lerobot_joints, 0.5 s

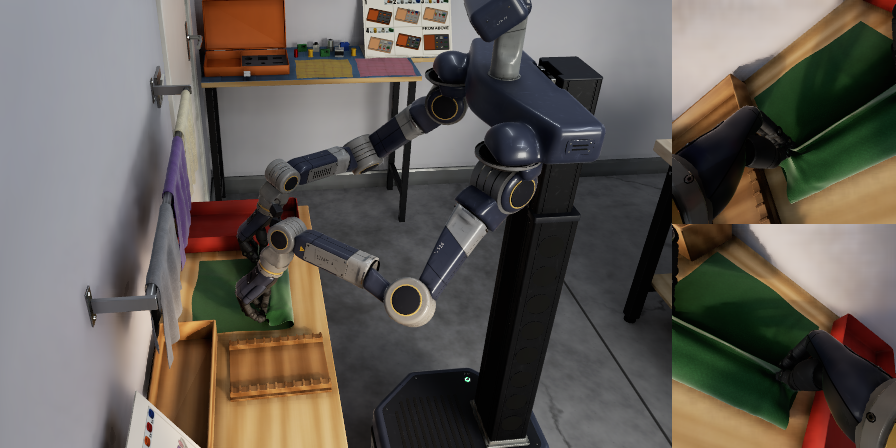R joints 26 50 -67 74 33 -74 40, 571 -100 35, -22 9 -97, 98 0 -22, 0, tips 14 43 125, 20 51 126, 5 51 127, -13 47 122, -27 49 109. L joints 24 49 -65 73 32 -75 39, 572 96 35, -22 -8 -97, -97 0 22, 0, tips 14 -43 124, 25 -47 125, 5 -50 126, -13 -47 122, -28 -49 109. Torso joints 594. Base. Camera 557 1322 1057, -11 -83 -54, -99 12 1
{"right_j1.pos": 25.7, "right_j2.pos": 49.5, "right_j3.pos": -66.6, "right_j4.pos": 74.1, "right_j5.pos": 33.0, "right_j6.pos": -74.4, "right_j7.pos": 40.1, "right_grip.pos": 0, "right_thumb_x.pos": 13.6, "right_thumb_y.pos": 43.0, "right_thumb_z.pos": 124.9, "right_index_x.pos": 19.8, "right_index_y.pos": 51.0, "right_index_z.pos": 125.7, "right_middle_x.pos": 5.4, "right_middle_y.pos": 50.7, "right_middle_z.pos": 126.9, "right_ring_x.pos": -12.8, "right_ring_y.pos": 47.3, "right_ring_z.pos": 121.7, "right_little_x.pos": -27.2, "right_little_y.pos": 49.0, "right_little_z.pos": 109.4, "left_j1.pos": 24.0, "left_j2.pos": 49.4, "left_j3.pos": -65.0, "left_j4.pos": 73.1, "left_j5.pos": 32.4, "left_j6.pos": -75.0, "left_j7.pos": 39.5, "left_grip.pos": 0, "left_thumb_x.pos": 14.0, "left_thumb_y.pos": -43.1, "left_thumb_z.pos": 124.2, "left_index_x.pos": 24.7, "left_index_y.pos": -47.2, "left_index_z.pos": 124.6, "left_middle_x.pos": 4.8, "left_middle_y.pos": -50.4, "left_middle_z.pos": 126.2, "left_ring_x.pos": -12.7, "left_ring_y.pos": -46.7, "left_ring_z.pos": 122.0, "left_little_x.pos": -27.7, "left_little_y.pos": -49.1, "left_little_z.pos": 109.2, "t1.pos": 593.7, "forward.pos": 0.0, "left.pos": 0.0, "turn_left.pos": 0.0}

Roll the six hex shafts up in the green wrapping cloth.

{"right_j1.pos": 21.4, "right_j2.pos": 52.2, "right_j3.pos": -64.2, "right_j4.pos": 65.2, "right_j5.pos": 38.0, "right_j6.pos": -74.4, "right_j7.pos": 36.9, "right_grip.pos": 0, "right_thumb_x.pos": 18.1, "right_thumb_y.pos": 71.0, "right_thumb_z.pos": 112.0, "right_index_x.pos": 19.2, "right_index_y.pos": 34.8, "right_index_z.pos": 118.8, "right_middle_x.pos": 4.7, "right_middle_y.pos": 40.0, "right_middle_z.pos": 121.3, "right_ring_x.pos": -12.8, "right_ring_y.pos": 47.8, "right_ring_z.pos": 121.7, "right_little_x.pos": -28.0, "right_little_y.pos": 49.6, "right_little_z.pos": 109.3, "left_j1.pos": 20.0, "left_j2.pos": 52.0, "left_j3.pos": -62.8, "left_j4.pos": 64.6, "left_j5.pos": 36.9, "left_j6.pos": -74.9, "left_j7.pos": 36.4, "left_grip.pos": 0, "left_thumb_x.pos": 17.6, "left_thumb_y.pos": -68.6, "left_thumb_z.pos": 112.3, "left_index_x.pos": 18.8, "left_index_y.pos": -33.9, "left_index_z.pos": 119.2, "left_middle_x.pos": 5.0, "left_middle_y.pos": -41.3, "left_middle_z.pos": 121.1, "left_ring_x.pos": -12.7, "left_ring_y.pos": -46.6, "left_ring_z.pos": 122.1, "left_little_x.pos": -27.5, "left_little_y.pos": -49.7, "left_little_z.pos": 109.2, "t1.pos": 593.6, "forward.pos": 0.0, "left.pos": 0.0, "turn_left.pos": 0.0}
